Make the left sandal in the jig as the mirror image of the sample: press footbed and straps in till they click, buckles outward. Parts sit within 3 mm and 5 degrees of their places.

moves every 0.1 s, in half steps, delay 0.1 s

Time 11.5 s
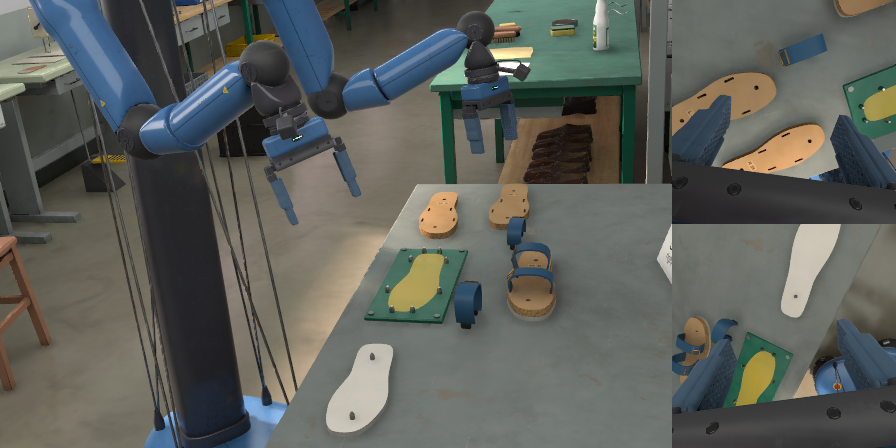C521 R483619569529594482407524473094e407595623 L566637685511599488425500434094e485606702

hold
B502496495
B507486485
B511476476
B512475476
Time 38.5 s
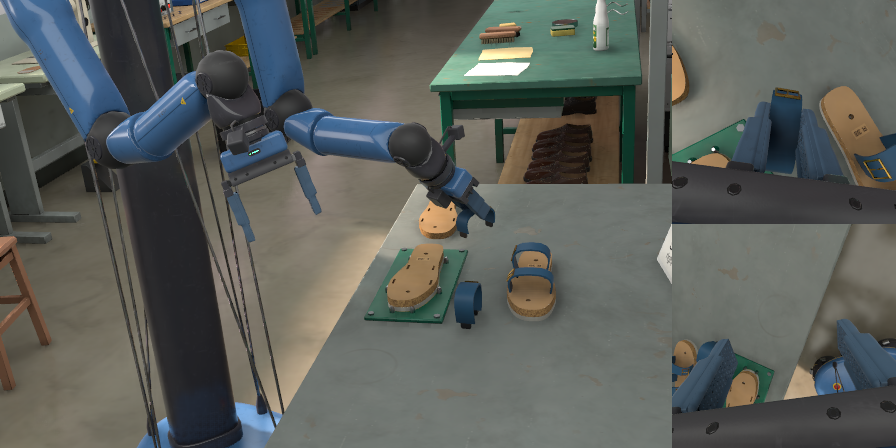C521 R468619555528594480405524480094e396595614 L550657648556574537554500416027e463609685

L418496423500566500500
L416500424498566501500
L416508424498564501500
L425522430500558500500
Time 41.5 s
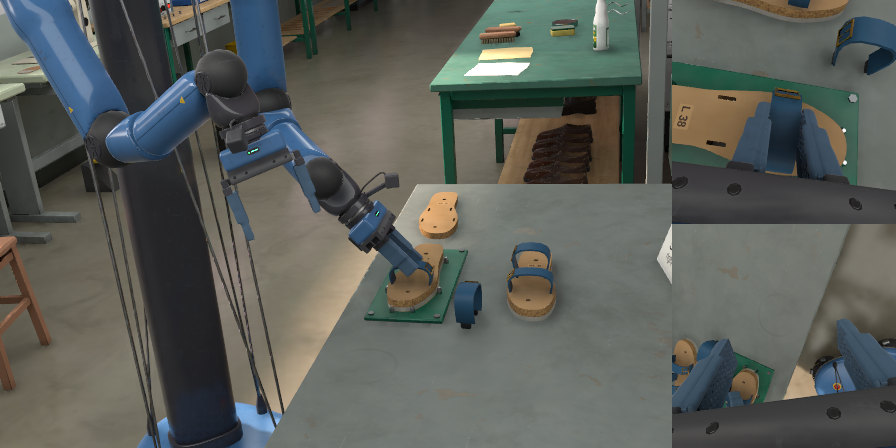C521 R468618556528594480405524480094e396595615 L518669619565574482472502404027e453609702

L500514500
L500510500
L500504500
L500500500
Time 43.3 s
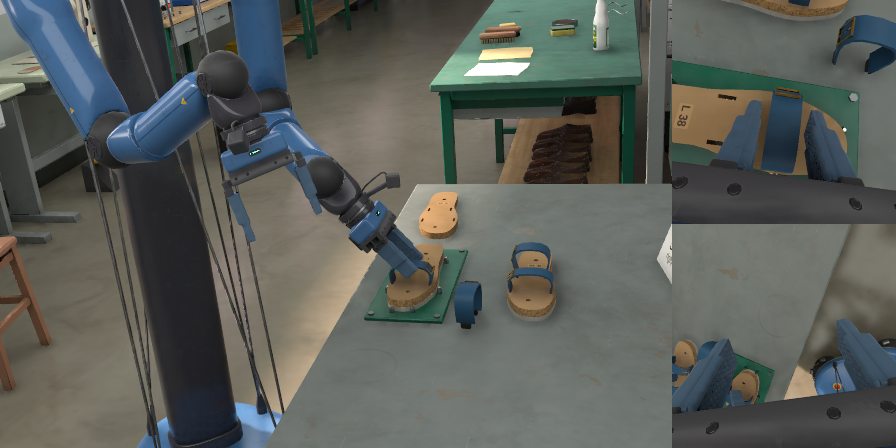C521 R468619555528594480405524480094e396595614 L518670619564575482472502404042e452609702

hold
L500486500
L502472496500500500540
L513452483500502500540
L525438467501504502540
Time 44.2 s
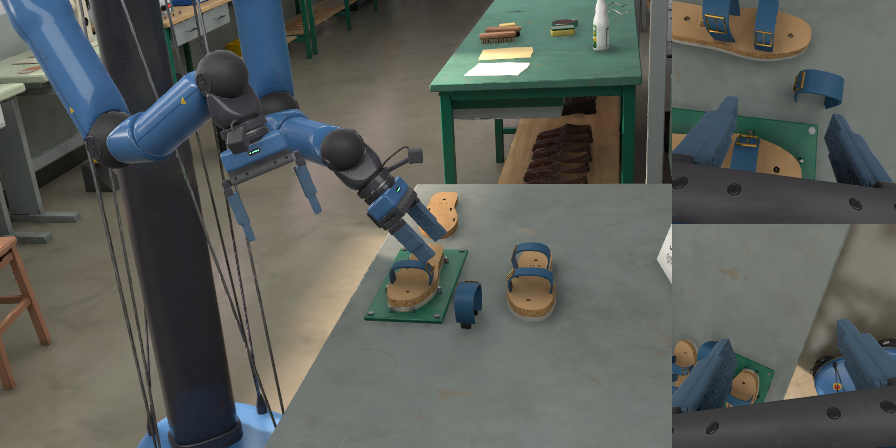C521 R468619555528594480405524480094e396595614 L528655605561577480467501406087e457610691

L554516429500506504500
L543530443499506503500
L522534466
L506528490
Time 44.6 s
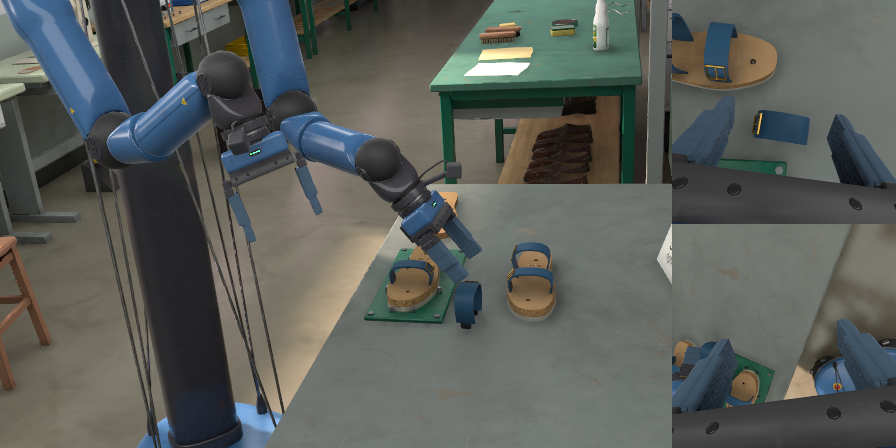C521 R468619555528594480405524480094e396595614 L540659590558579478463500407087e466607674

L500516500
L498506501498500501500
hold
hold
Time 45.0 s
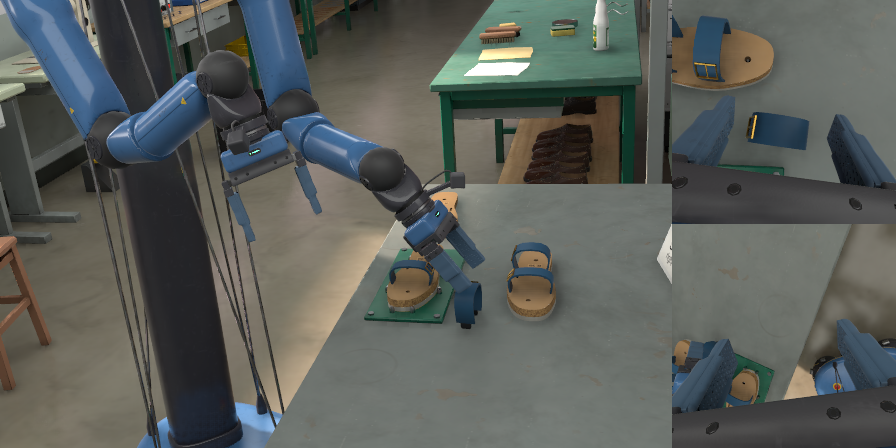C521 R468619555528594480405524480094e396595614 L540663589557579477463500407087e468606672

L500508500
L499516503
L499526503
L498536501
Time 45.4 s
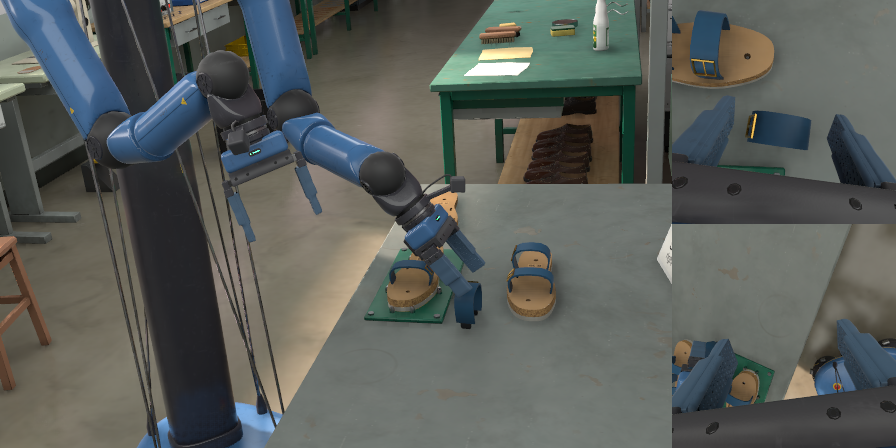C521 R468619555528594480405524480094e396595614 L540665590557579477463500407087e468607672

L498538501
L500536500
L500526500
L500516500
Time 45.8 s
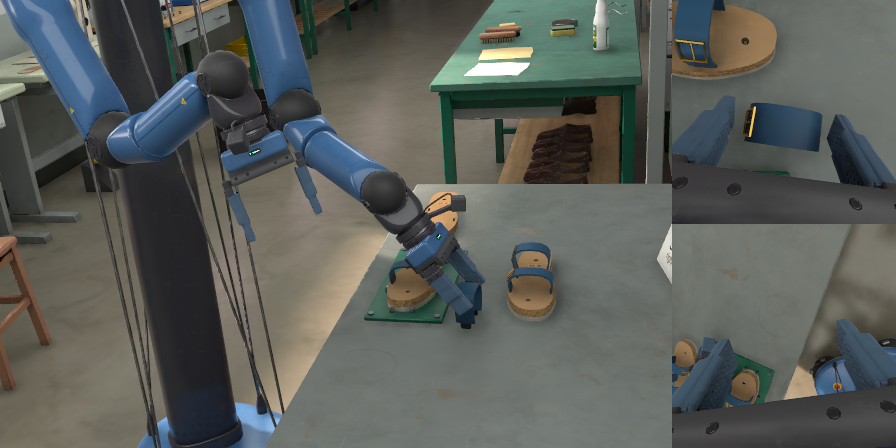C521 R468619555528594480405524480094e396595614 L540674590557579477463500407087e468606671

L498508501
hold
hold
L500500500500500500463
hold
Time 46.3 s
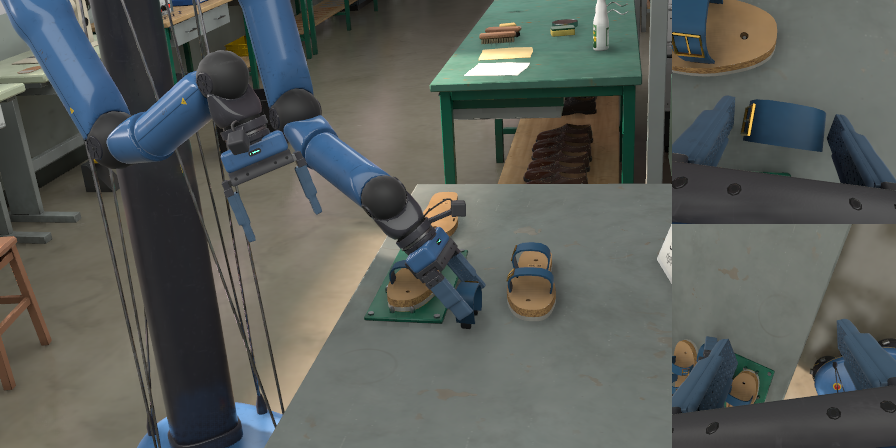C521 R468619555528594480405524480094e396595614 L540675590557579477463500407087e469606670

hold
hold
hold
hold
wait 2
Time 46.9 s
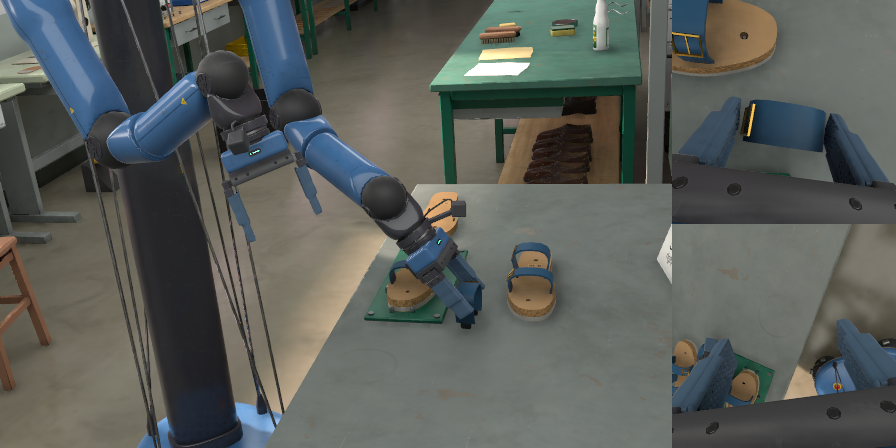C521 R468619555528594480405524480094e396595614 L540675590557579477463500407070e469606670

hold
hold
L500486500
L498472501498496501500
L497452506491482508500
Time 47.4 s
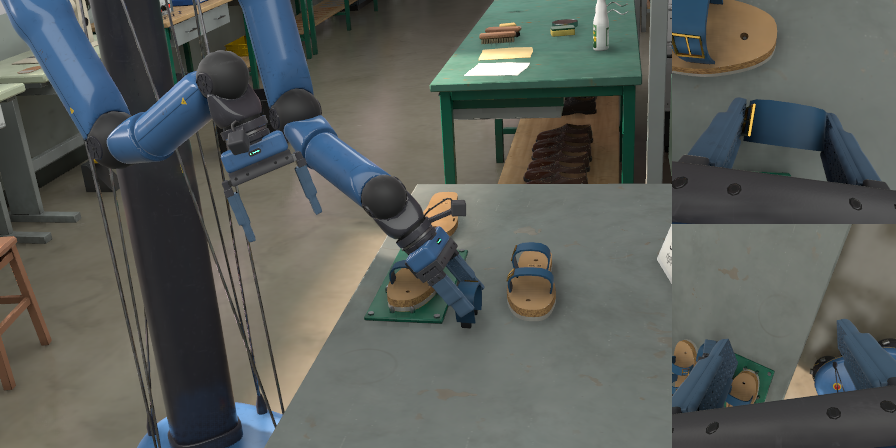C521 R468619555528594480405524480094e396595614 L540674590557579477463500407068e469606670

L496436514484468516500
L493440520475450524500
L489456525469436530500
L490464527470430532500
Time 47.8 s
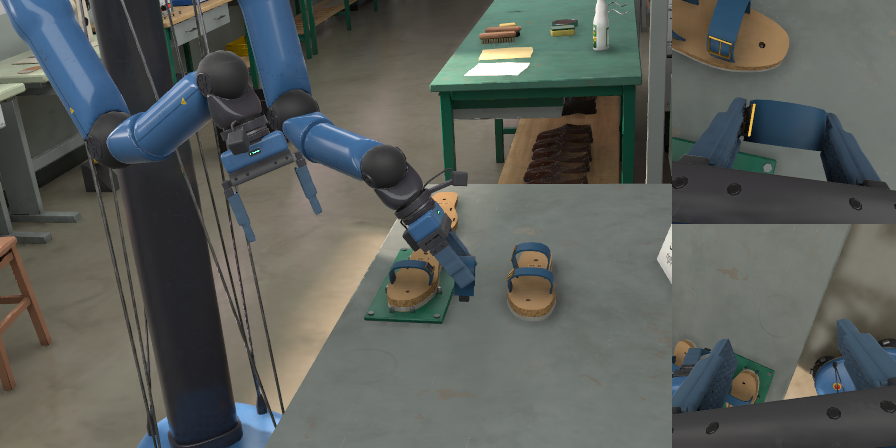C521 R468619555528594480405524480094e396595614 L539662592553582480488485402068e467607673

L490468527470428532500
L490470527470428532500
L488472528473428532500
L488476528474428531500
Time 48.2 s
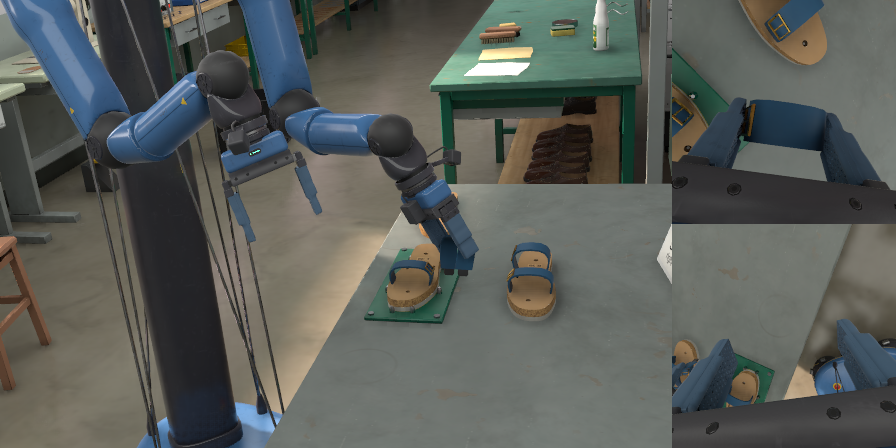C521 R468619555528594480405524480094e396595614 L536655598541590485545466417068e468607674

L488478528475428533500
L486480527477426532500
L487484526480426533500
L487488526481426532500
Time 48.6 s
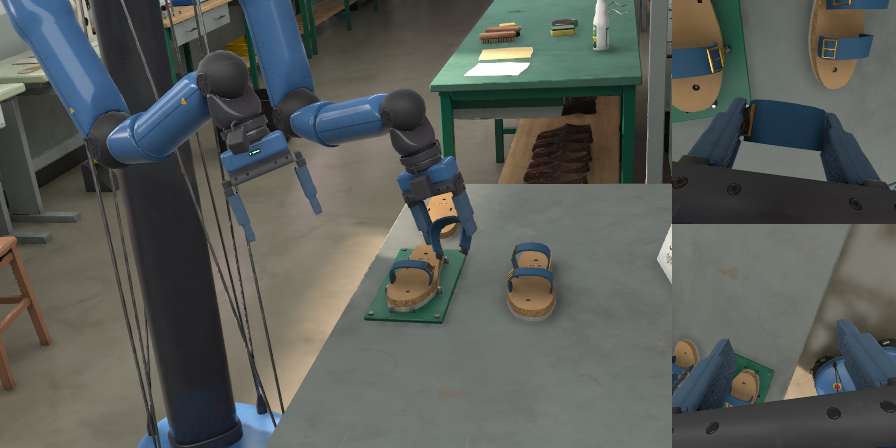C521 R468619555528594480405524480094e396595614 L533650604526596486588471462068e470607675

L487488526484426532500
L486490527487424533500
L487492529489424532500
L488496528489424532500
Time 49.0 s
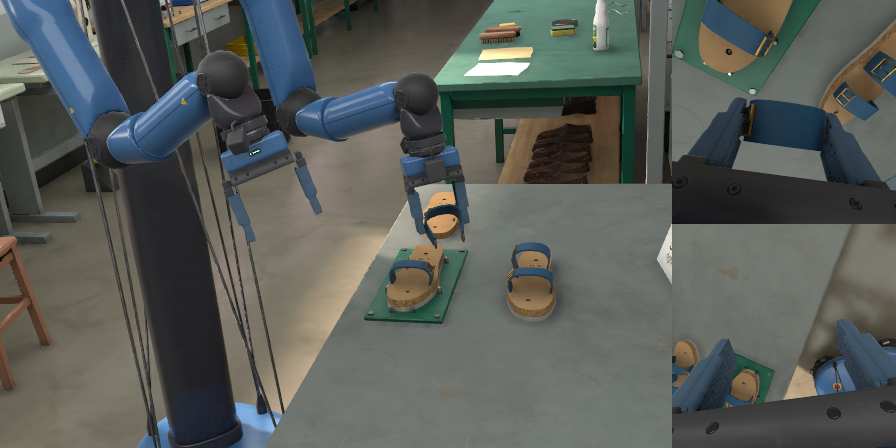C521 R468619555528594480405524480094e396595614 L530647610510598484598493520068e471607677

L487496526489424532500
L487498526491424533500
L487500526491424533500
L489502525493424532500
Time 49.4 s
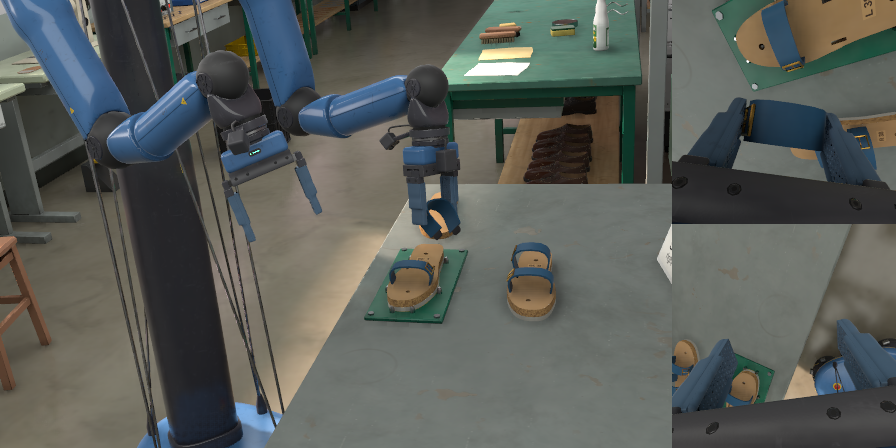C521 R468619555528594480405524480094e396595614 L527647617495597477562521575068e470608681

L489506525494426534500
L488510523495426535500
L488512523496424537500
L489514525497424539500
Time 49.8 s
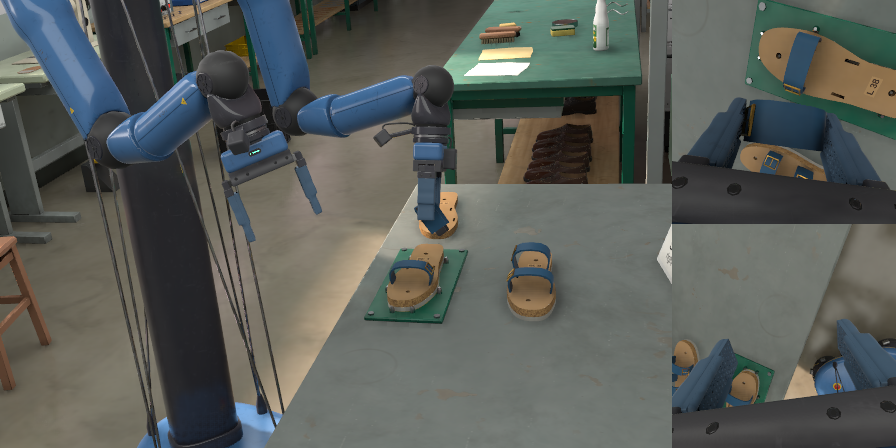C521 R468619555528594480405524480094e396595614 L525648622487594468512533594068e468608684

L490516522497426539500
L490520522497428539500
L492524521497428539500
L492526521496428541500
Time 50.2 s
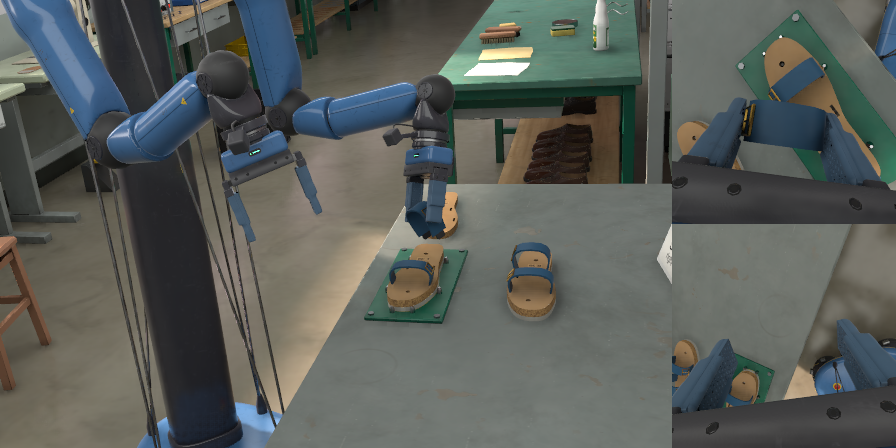C521 R468619555528594480405524480094e396595614 L523652627481588457450529582068e464609689

L493528520496430541500
L494538517499438538500
L495546512498450532500
L497542506499470519500
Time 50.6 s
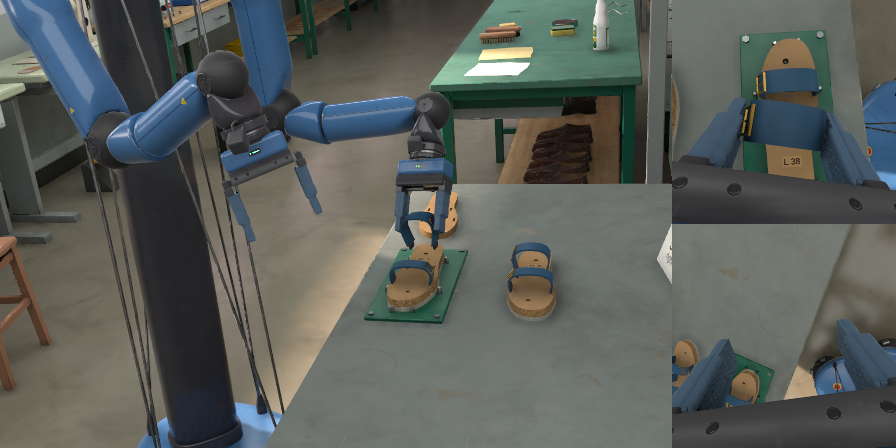C521 R468619555528594480405524480094e396595614 L521659631480581445410508543068e458610692

L500530504501488506500
L501516502
hold
hold
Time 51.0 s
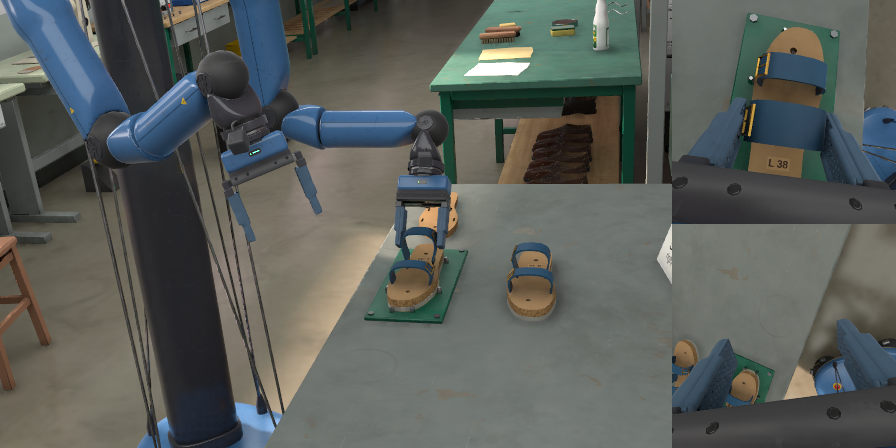C521 R468619555528594480405524480094e396595614 L521666632482579441405500530068e457610692

hold
L497502499
L497506499
L497508499
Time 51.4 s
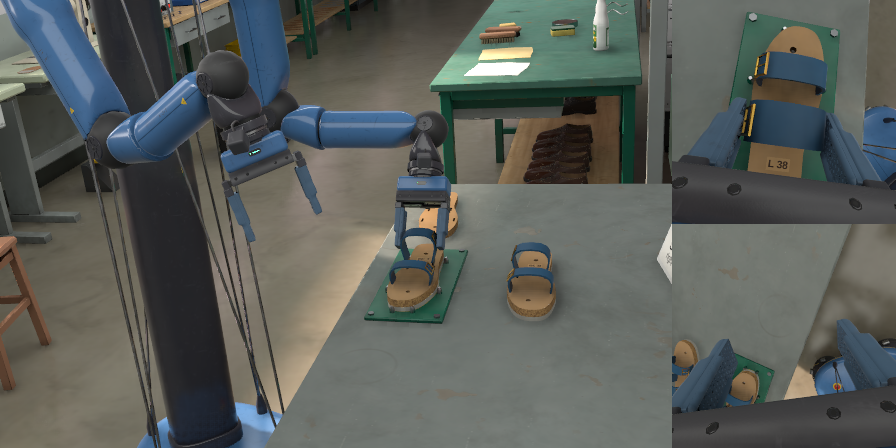C521 R468619555528594480405524480094e396595614 L521667632482579442405500530068e457610692

L500510500
L500510500
L500510500
L500510500
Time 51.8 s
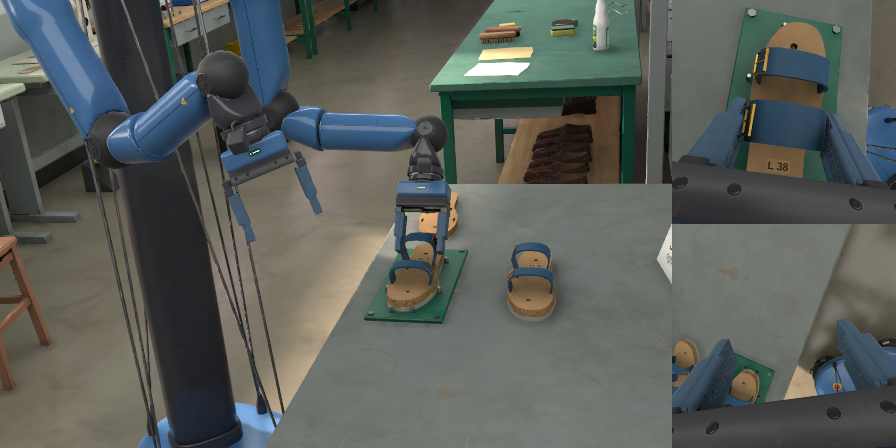C521 R468619555528594480405524480094e396595614 L521669632482579442405500530068e457610692

L500510500
L500510500
L500512500
L500516500500500500500
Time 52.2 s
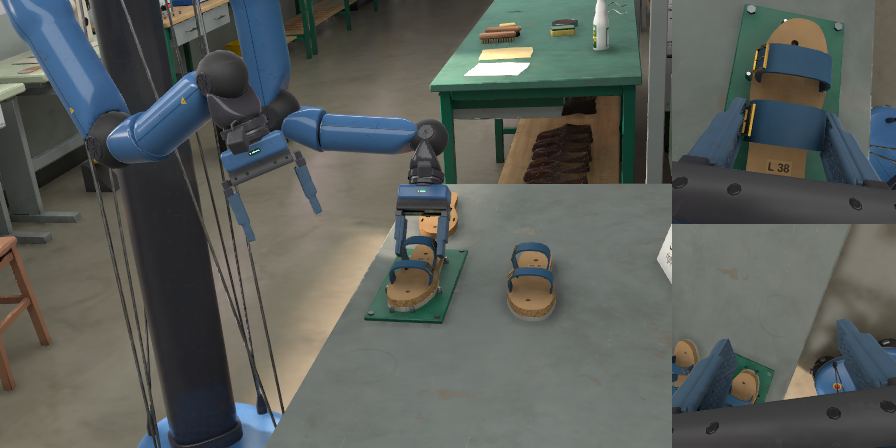C521 R468619555528594480405524480094e396595614 L521670632481579441405500530068e458610692

L500522500
L500524500
L500526500
hold
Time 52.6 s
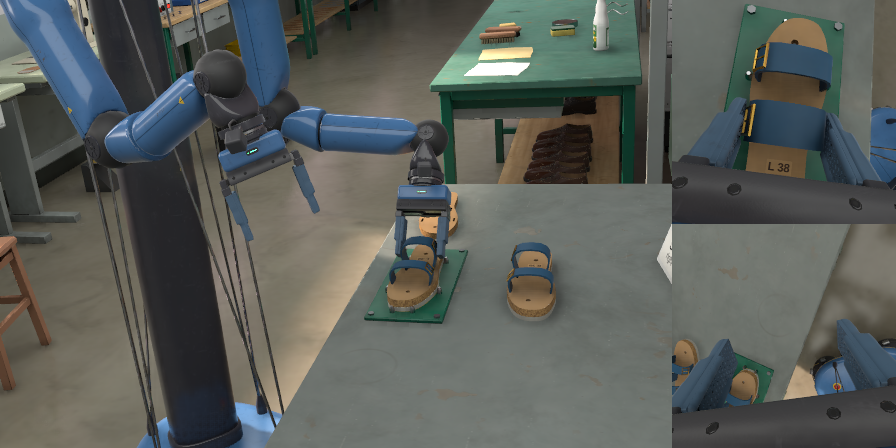C521 R467618556528594480405524480094e396595615 L521670632481578441405500530068e458610692

hold
L499522498
L499520498
L499514498
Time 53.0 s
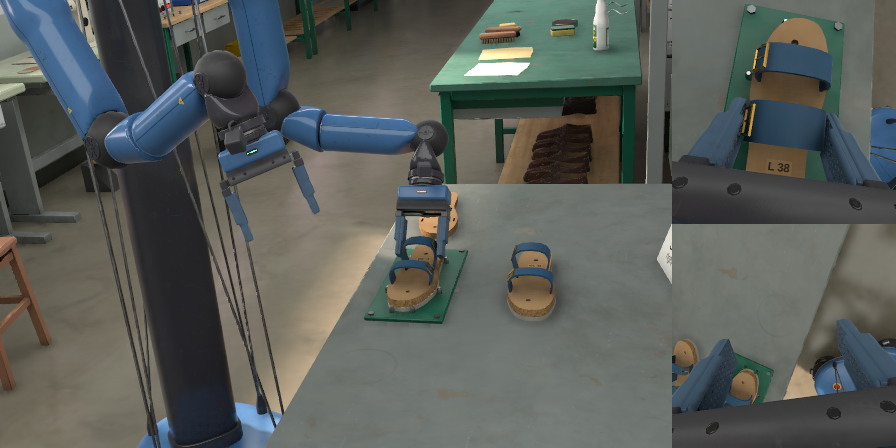C521 R467619555528594480405524480094e396595615 L521670632481578441405500530068e458610692

L499510498
L500504500
L500500500
L500496500
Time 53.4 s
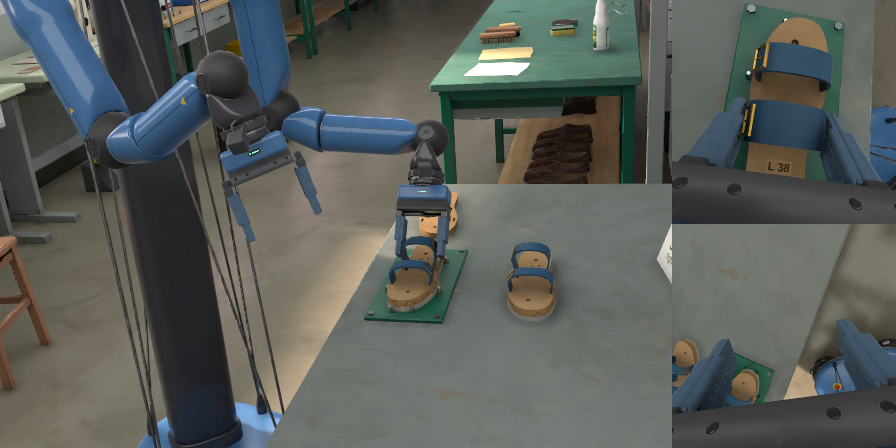C521 R468619555528594480405524480094e396595614 L521670632481579441405500530068e458610692

L500494500
L500494500
hold
hold
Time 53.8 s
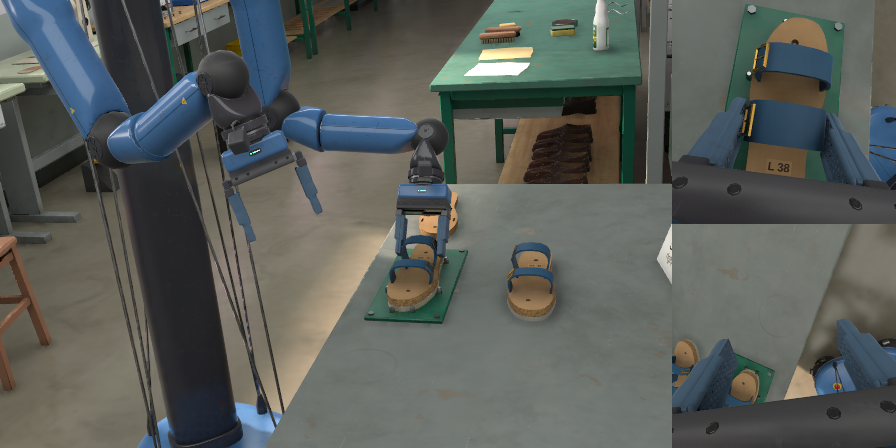C521 R468619555528594480405524480094e396595614 L521670632481579442405500530068e457610692

hold
L500502500
L498506501500500500517
hold
hold
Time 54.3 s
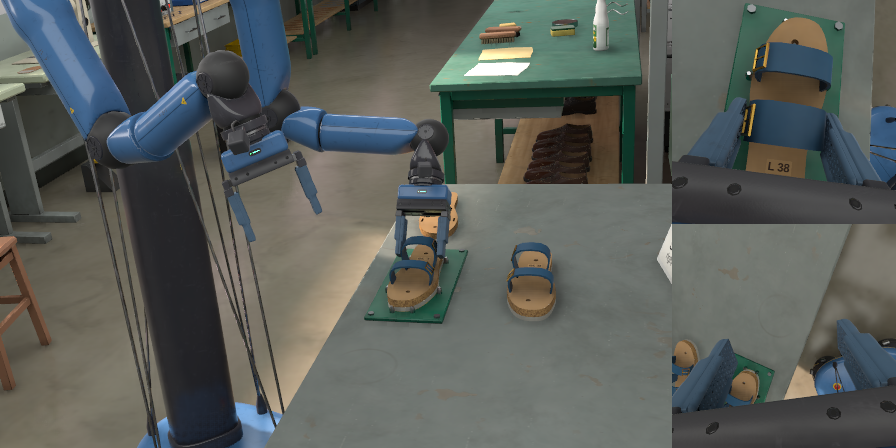C521 R468619555528594480405524480094e396595614 L521670632481579441405500530068e458610692

L498500501500500500500
hold
L500500500
L500498500
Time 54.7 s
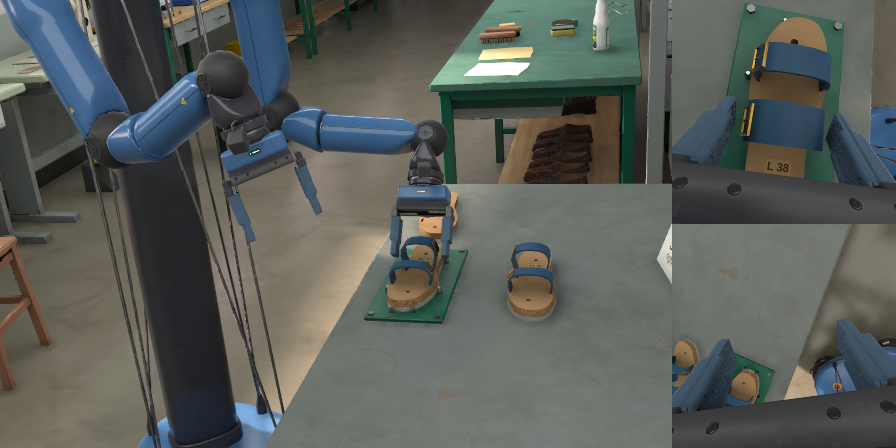C521 R468619555528594480405524480094e396595614 L521670632481579441405500530085e457610692

L500490500
L500476500
L502454503500498500500
L505436509500496500500
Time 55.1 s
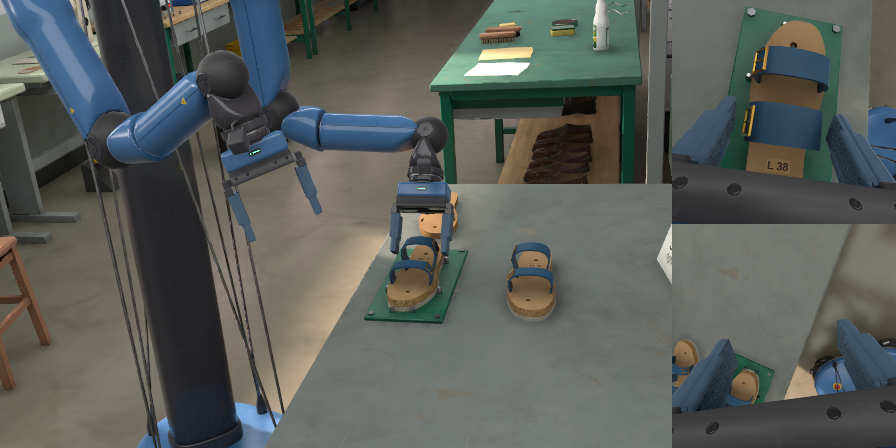C521 R468619555528594480405524480094e396595614 L521668632482579441405500530085e457610692

L514426524500492500500
L523426540500486500500
L534434554498478501500
L541444566499474503500
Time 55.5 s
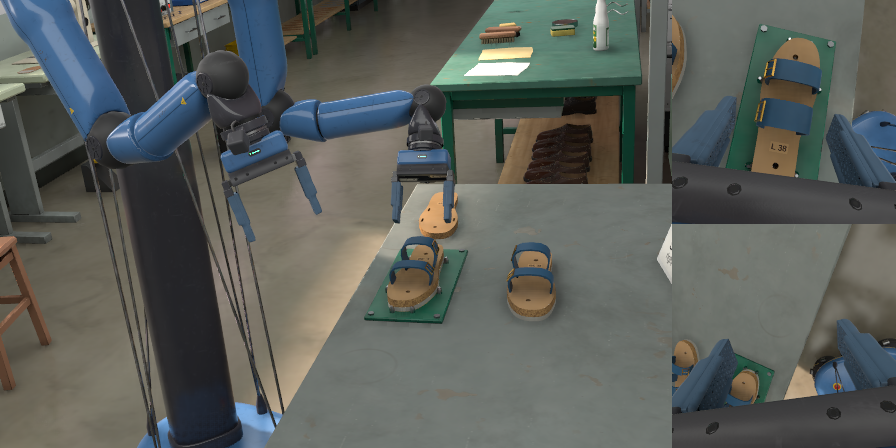C521 R468619555528594480405524480094e396595614 L524652637486579440403500523085e455610693

L545456573501474502500
L546464575500472500500
L544476572500472500500
L540488565502476499500
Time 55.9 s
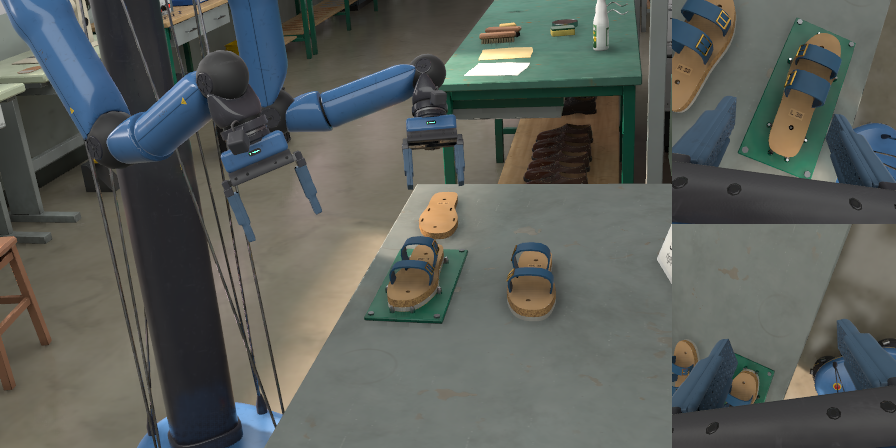C521 R468619555528594480405524480094e396595614 L533642652498578438400500503085e456610693

L529496546502482499500
L517502529500490500500
L508502514500496500500
hold
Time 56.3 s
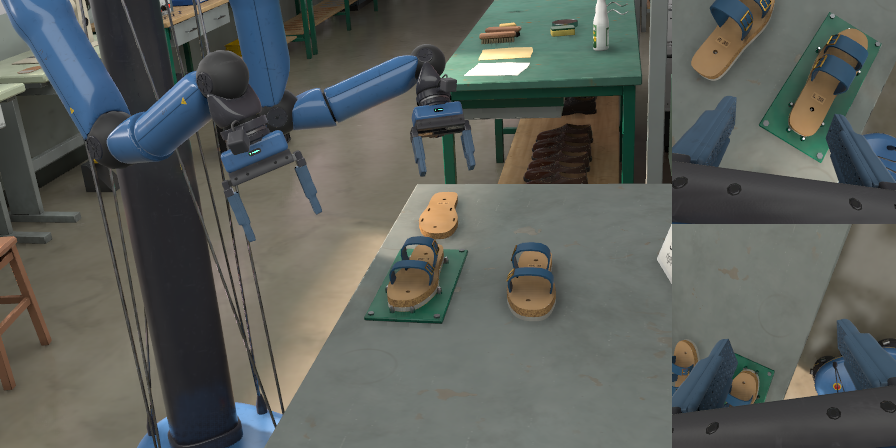C521 R468619555528594480405524480094e396595614 L540640663506578438401500489085e458610693

hold
L500500500
hold
hold
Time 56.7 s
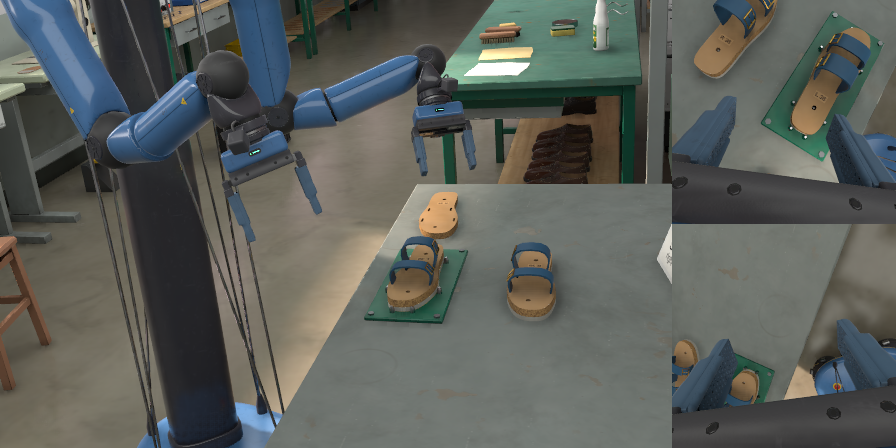C521 R468619555528594480405524480094e396595614 L540640663507579439401500489085e458610693

hold
hold
hold
hold
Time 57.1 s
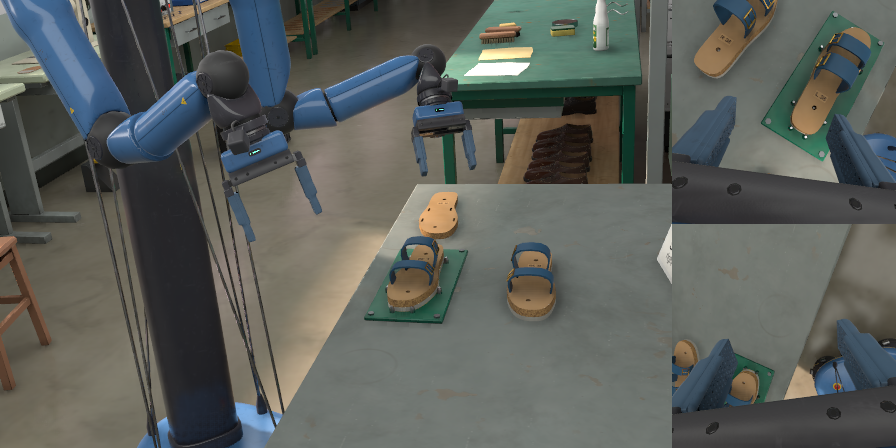C521 R468619555528594480405524480094e396595614 L540641663507579439401500489085e458610693

done
